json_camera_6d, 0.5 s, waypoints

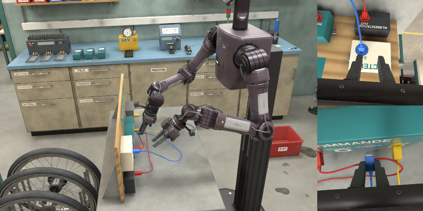R -95 143 1632, -40 83 40, -8 -46 88, 17. L -16 160 1293, -73 64 26, 7 45 -89, 29. Base. Camera 974, -3 -89 -46
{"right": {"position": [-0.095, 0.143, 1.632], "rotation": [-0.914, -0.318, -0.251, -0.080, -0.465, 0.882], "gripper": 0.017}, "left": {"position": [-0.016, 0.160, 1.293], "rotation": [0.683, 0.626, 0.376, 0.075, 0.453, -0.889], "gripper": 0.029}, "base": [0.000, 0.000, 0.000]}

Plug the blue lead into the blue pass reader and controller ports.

{"right": {"position": [-0.096, 0.151, 1.638], "rotation": [-0.915, -0.319, -0.248, -0.080, -0.458, 0.885], "gripper": 0.000}, "left": {"position": [-0.016, 0.160, 1.293], "rotation": [0.682, 0.626, 0.377, 0.075, 0.453, -0.888], "gripper": 0.029}, "base": [0.000, 0.000, 0.000]}
